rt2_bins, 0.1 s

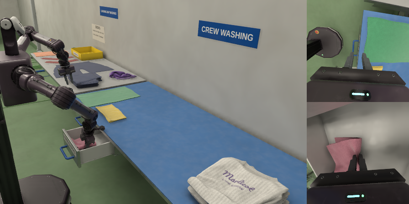R 349 -262 713, 1 40 -92, -2 -92 -40, 7. L 417 192 991, 14 0 -99, 99 -2 14, 25. Base. Camera -130 -1670 1629, 53 75 -39, 82 -57 2

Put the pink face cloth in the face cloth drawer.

0 128 128 128 128 128 128 189 128 128 128 128 128 128 197 128 128 128
